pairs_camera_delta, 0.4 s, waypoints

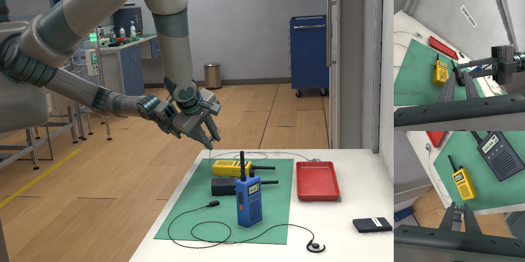R 44 30 1371, 33 57 76, -65 72 -26, 24. L 16 17 1406, 67 37 -64, -37 -58 -72, 24. Camera 1336, -8 -96 -27

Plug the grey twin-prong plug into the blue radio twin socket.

R: position x=+0 y=+0 z=+0 grip=-24 | L: position x=+14 y=+7 z=-14 rotation rx=+0.0 ry=-0.1 rz=+0.0
